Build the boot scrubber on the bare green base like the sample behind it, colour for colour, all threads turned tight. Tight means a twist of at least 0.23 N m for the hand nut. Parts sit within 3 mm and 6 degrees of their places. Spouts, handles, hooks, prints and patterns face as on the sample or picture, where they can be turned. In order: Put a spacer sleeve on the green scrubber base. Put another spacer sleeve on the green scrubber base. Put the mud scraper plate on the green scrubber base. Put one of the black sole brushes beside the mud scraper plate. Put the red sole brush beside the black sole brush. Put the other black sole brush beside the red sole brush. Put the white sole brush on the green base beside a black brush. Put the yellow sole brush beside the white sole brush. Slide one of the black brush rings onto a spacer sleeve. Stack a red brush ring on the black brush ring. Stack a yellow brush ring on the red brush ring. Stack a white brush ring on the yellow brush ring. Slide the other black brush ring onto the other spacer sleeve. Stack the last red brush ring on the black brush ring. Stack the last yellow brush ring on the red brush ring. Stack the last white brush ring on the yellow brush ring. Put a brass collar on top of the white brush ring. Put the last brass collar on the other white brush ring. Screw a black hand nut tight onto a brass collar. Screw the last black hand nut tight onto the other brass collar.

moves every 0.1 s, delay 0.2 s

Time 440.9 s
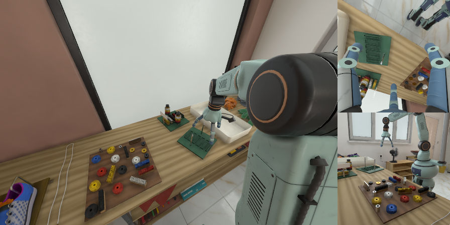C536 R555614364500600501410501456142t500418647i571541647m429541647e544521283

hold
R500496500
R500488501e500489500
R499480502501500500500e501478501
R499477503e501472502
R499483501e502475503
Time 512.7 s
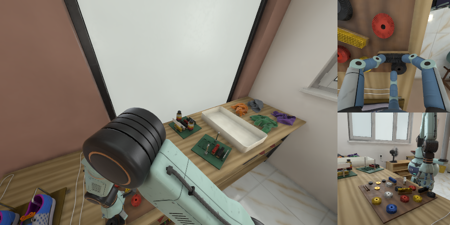C536 R440681294500600500494500400043t500471647i525515647m474515646e484543283

R500509500t500505500i496497500m508495500
Rt500505500i496497500m504498500
Rt500502499i498499499m502499499
R500501500t500505498i493497497m506497497
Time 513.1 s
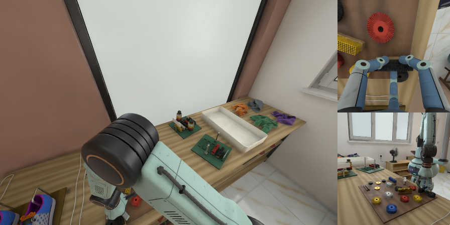C536 R441687294500600500494500400028t500479647i519511647m480512647e480548285

Rt500508496i490495495m510494494
Rt500508496i490496495m511493494
Rt500508497i491498497m512492495
Rt500506498i492500498
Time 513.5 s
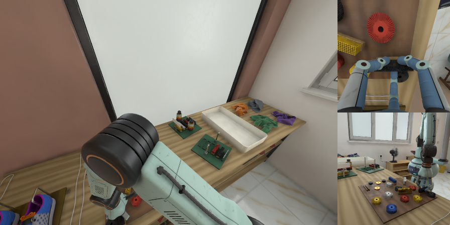C536 R441687294500600500494500400024t500481646i516508645m480512646e480548285

R501498500m511492495
R502489501i493501498
R504479503500501500500
R515472511500504500500
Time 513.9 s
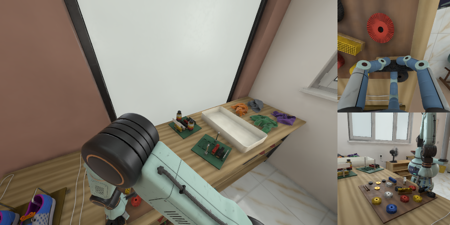C536 R441686294500600500494500400022t500483645i515507645m480512647e480547284

R527469519500507500500i492502498m511491495
R535473525499509500500
R540479528499510499500
R542484530500510499500i493496496m513493494
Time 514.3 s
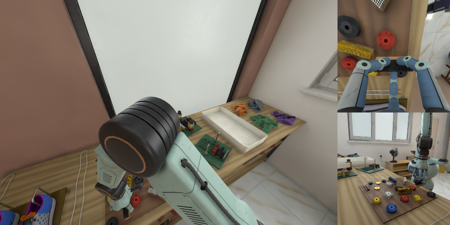C536 R449674300499600500487500401022t500483645i514508645m479512647e490539285

R542487530501510499500
R542489530500510499500
R544489531500511499500
R544489531500511499500
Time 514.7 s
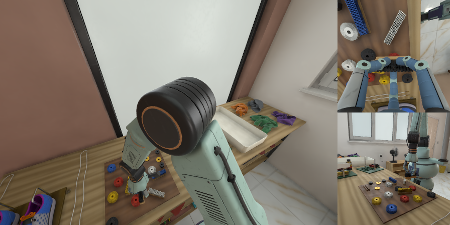C536 R468667313500600500472500404021t500483645i514506644m480512647e504531289

R543488531501511500500i493500498m511492495
R543488531501511500500
R544489532500510499500
R543489531500510499500
